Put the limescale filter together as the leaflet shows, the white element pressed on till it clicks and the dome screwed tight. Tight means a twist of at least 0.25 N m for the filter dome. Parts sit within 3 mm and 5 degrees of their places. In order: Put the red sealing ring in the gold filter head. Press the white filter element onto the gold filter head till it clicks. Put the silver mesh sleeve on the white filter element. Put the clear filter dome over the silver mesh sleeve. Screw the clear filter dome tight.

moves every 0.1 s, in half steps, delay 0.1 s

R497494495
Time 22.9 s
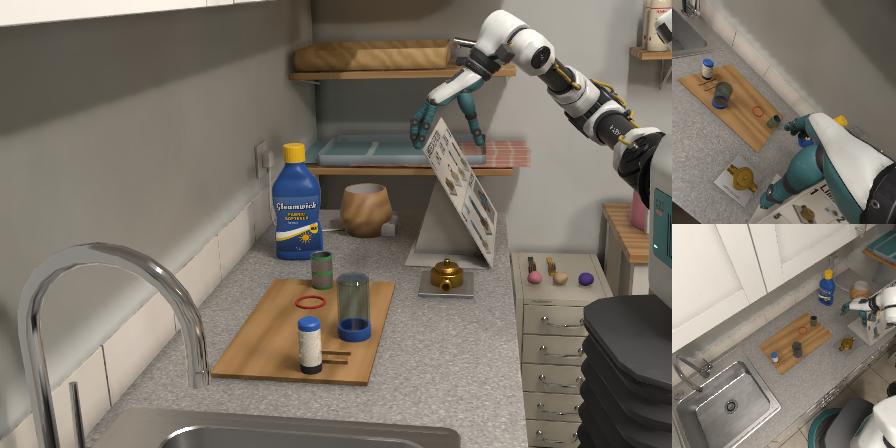C517 R549572610500600500400500498096t515488623i521606624m504606625r487607622l472604602e631567648

R497490495e503494501
R500478496e515468498
R500462496e530436495
R500446496e545400488
R498434494e554370477
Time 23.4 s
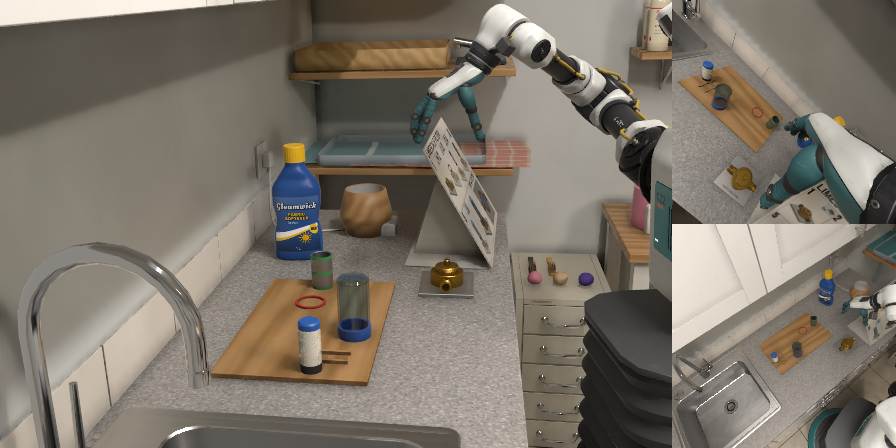C517 R550567610500600500400500498096t515488623i521606624m504606625r487607622l472604602e637555647

R498428494e551362472
R496434493e531390478
R494440494e514422489
R492448495e502448499
R493448497e501450502
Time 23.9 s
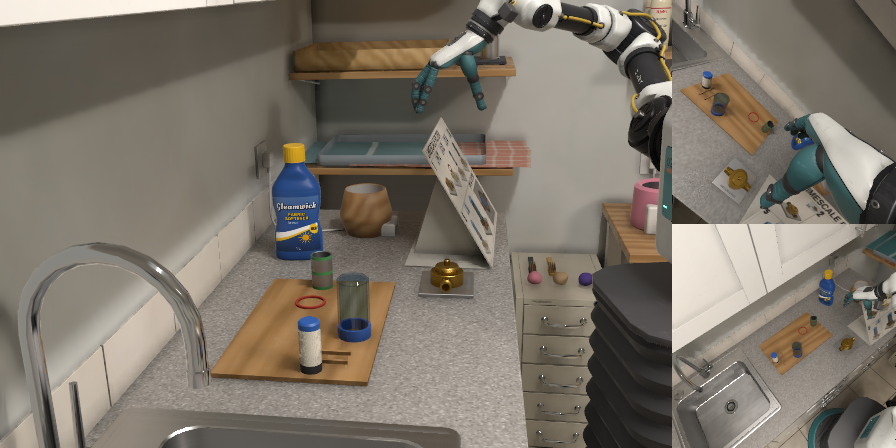C517 R550552610500600500400500498096t515488623i521606624m504606625r487607622l472604602e646527642

R495448496e498454504
R497446495e500448500
R497448495e498454504
R497454495e492470510
R495466496e479502523
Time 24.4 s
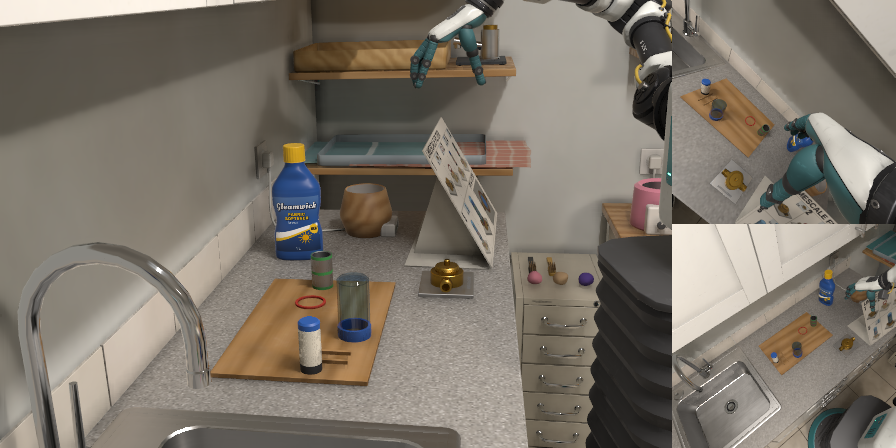C517 R550541610500600500400500498096t515488623i521606624m504606625r487607622l472604602e646513641

R495480496e481514522
hold
hold
hold
hold
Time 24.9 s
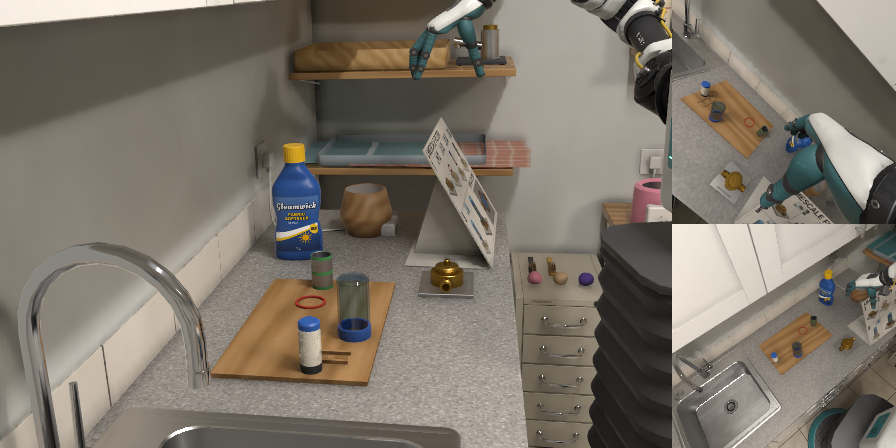C517 R549539610500600500400500498096t515488623i521606624m504606625r487607622l472604602e644514643

hold
B499499501
B496496504
B491490509
B485484515
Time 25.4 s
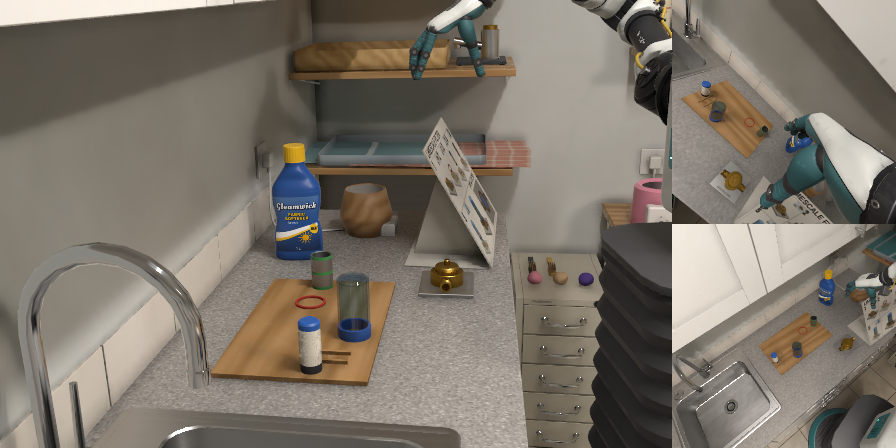C517 R549539610500600500400500497096t515488623i521606624m504606625r487607622l472604602e644514645

B480478520
B477474523
B475472525
B474471527
B474471527
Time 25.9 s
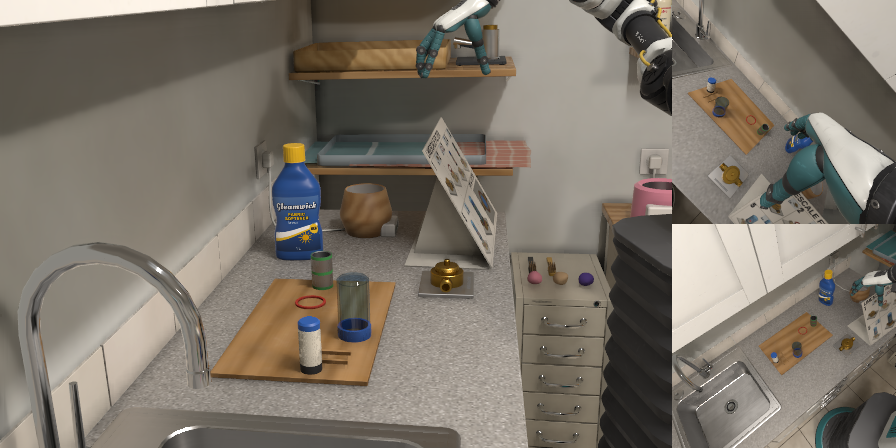C517 R554539617500600500401500488096t515488623i521606624m504606625r487607622l472604602e645514659

B476473524
B478476521
B483481518
B488487513
B494493507
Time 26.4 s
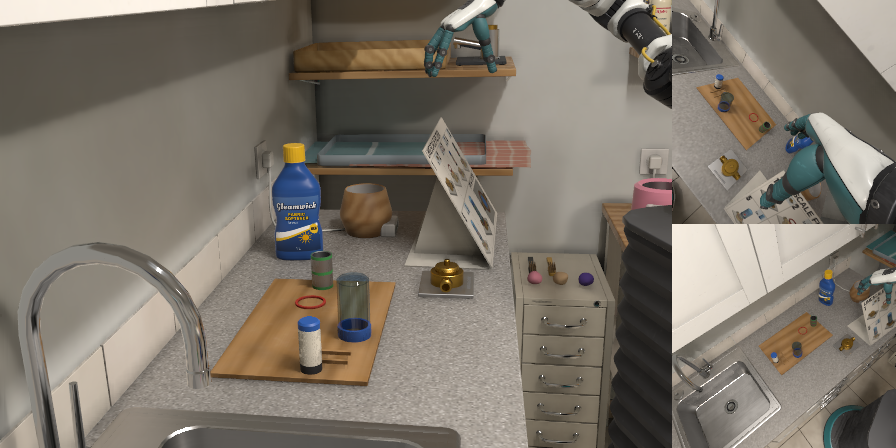C517 R558539623500600500402500481096t515488623i521606624m504606625r487607622l472604602e646513670

hold
hold
hold
hold
hold
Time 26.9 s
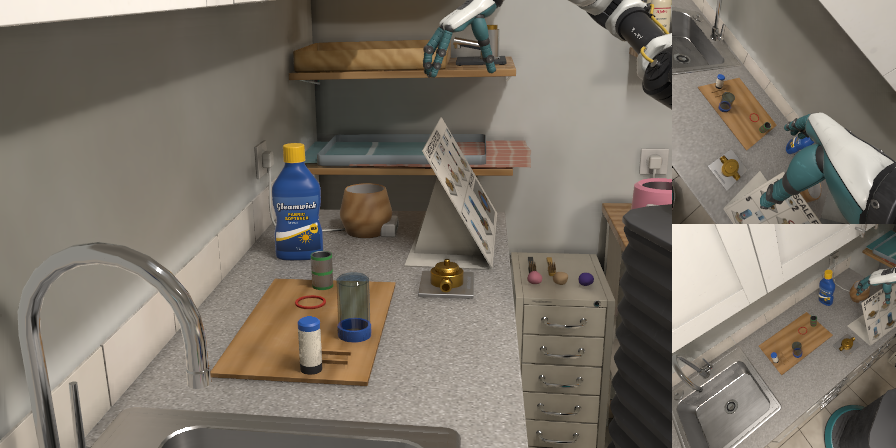C517 R557539621500600500402500481096t515488623i521606624m504606625r487607622l472604602e645514670

hold
hold
hold
hold
hold
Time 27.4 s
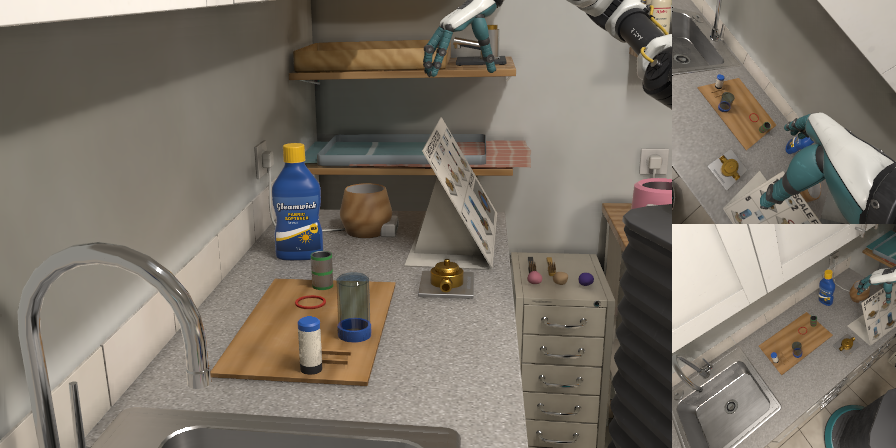C517 R557539622500600500402500481096t515488623i521606624m504606625r487607622l472604602e645514670

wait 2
Ri499500500m500492500r500498500
Ri497500500m500470494r500475500l501490505
Ri495500500m501447474r501445484l504460505
Ri495500500m502450454r502442458l507438483
Rm502472458r502464448l506449456
